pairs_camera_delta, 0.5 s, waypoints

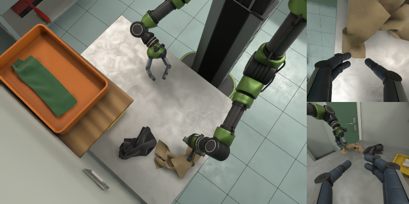R 25 -117 1239, 8 100 -3, -100 8 -2, 30, tips 0 -24 146, 12 23 147, -12 23 147. L 188 209 1246, 3 30 95, -83 -53 19, 32, tips 0 25 146, 12 -24 146, -12 -24 147. Base. Camera 2141, 0 -28 -96

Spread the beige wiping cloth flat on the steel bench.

R: position x=+0 y=+0 z=+0 grip=+1 thumb thumb_x=+0 thumb_y=+0 thumb_z=-1 index index_x=+0 index_y=+0 index_z=+0 middle middle_x=+0 middle_y=+0 middle_z=+0 | L: position x=-5 y=+8 z=+40 rotation rx=-0.4 ry=-1.6 rz=-5.8 grip=+1 thumb thumb_x=+0 thumb_y=+0 thumb_z=+0 index index_x=+0 index_y=+0 index_z=+0 middle middle_x=+0 middle_y=+0 middle_z=+0 | base forward=+0 left=+0 turn_left=+0.0
